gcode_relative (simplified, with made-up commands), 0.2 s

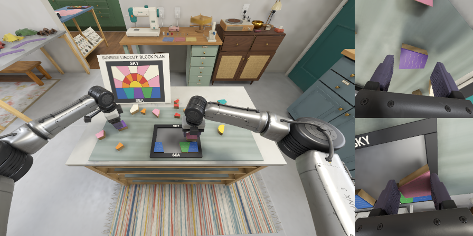R 538 -70 819, 0 0 -100, -1 -100 0, 54. L 618 321 809, 0 1 -100, 89 46 1, 67. Base. Head 0 52. Camera 235 0 1318, 62 0 -78, 0 -100 0

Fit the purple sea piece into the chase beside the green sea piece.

T1 G91 G1 X0.6 Y0.1 Z-0.6 A0.0 B2.3 C0.5 S48.3
T2 G91 G1 X-0.9 Y0.2 Z-8.1
